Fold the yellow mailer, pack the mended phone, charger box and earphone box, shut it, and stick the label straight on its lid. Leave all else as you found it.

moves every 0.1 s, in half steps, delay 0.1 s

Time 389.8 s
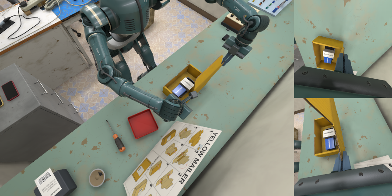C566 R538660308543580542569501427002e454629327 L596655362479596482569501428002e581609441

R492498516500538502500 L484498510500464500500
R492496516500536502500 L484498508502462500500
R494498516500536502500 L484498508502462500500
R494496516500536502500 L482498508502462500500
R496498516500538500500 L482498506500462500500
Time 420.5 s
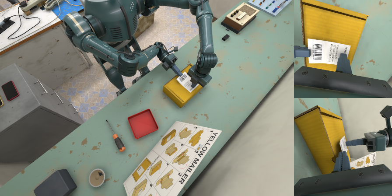C566 R544676357564526428518403481000e473626340 L561678341501600499566498425000e556607415

hold
R500498502
hold
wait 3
L500504500
L500506500
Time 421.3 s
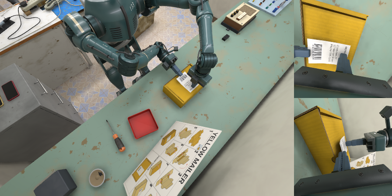C566 R544676357564526428518403481000e473626341 L561678341501600499566498425000e556607415

L500506500
R500500502500500498500 L500504500
L500504500
L500504500
hold
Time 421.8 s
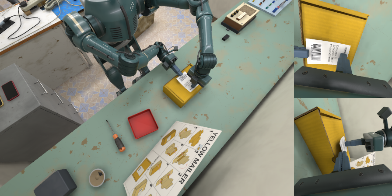C566 R544676357565526428517403481000e474626341 L561679341501600499566498425000e556608415

hold
R498498500500500500509 L500506500
hold
R496496504
R492494510
R480492524
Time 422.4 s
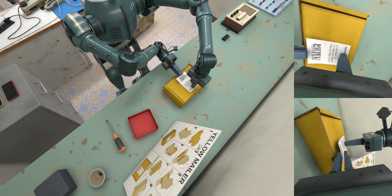C566 R544675358565525428517403481008e474626341 L561679341501600499566498425000e556608415

R466490534502500502540e506494508
R458488526504500502540e500490498 L500500502
R452486506506500504540e488488480 L498494504
R440484468510502508534 L488490514
R430484438514502514500 L476488524
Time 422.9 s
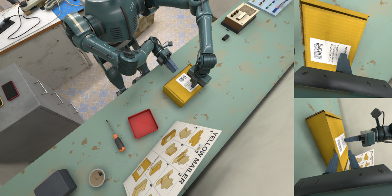C566 R535672363564529429519404478035e473624340 L561679342501600499566498425000e556607416

R426482422516500516500e412460412 L470496532
R426482420516500514500e402458420 L472504532
R426482422518500514500e386462424 L482514522
R426482424518500514500e378466436 L494518506
R434484432514502514500
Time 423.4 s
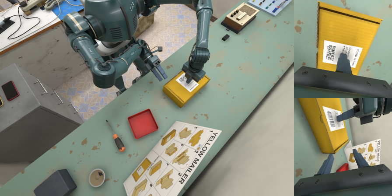C566 R515668344559547434531412464060e449615318 L555679349501600498566498425000e559604422

R448488446510502512500
R472496468506500506500 L500502500
L498496502
L490488512
L480484522
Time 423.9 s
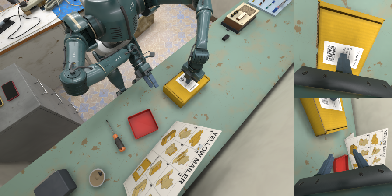C566 R504665333555557439537418457060e429611311 L554679349501600499566498425000e559604422

L472490530
R500500500 L470502534
L480516524
L492522508
L500518500
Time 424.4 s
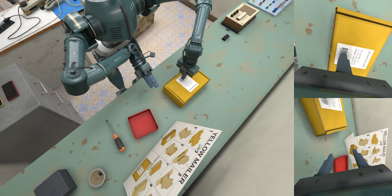C566 R504665333555557439537418457060e429611311 L548679356501600498566498425000e561601427

L500512500
hold
hold
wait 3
R502500496
hold
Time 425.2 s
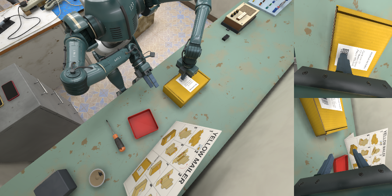C566 R504665333555557439537418457060e429611311 L548680356502600498566498425000e561602426

hold
hold
L500488500
L502466504500500500540
R500500500 L514452526494500496540e506466540
L524452552490500492540
